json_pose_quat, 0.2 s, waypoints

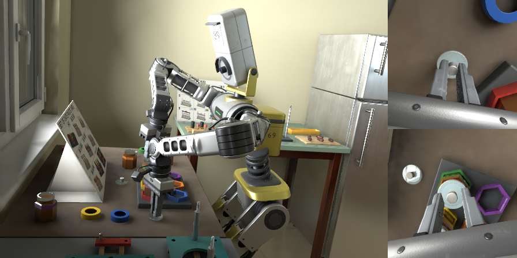R 350 -24 122, 11 -17 -98, -83 -55 0, 27. L 340 260 27, 0 0 -100, 40 -92 0, 14. Base. Camera 438 1290 544, -18 -96 -23, -98 16 10
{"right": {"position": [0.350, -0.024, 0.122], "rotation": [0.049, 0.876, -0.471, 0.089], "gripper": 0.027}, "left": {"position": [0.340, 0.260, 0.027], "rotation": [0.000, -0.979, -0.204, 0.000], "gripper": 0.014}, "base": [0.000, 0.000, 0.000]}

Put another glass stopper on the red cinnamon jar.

{"right": {"position": [0.351, -0.024, 0.120], "rotation": [0.048, 0.876, -0.471, 0.089]}, "left": {"position": [0.340, 0.260, 0.024], "gripper": 0.006}}
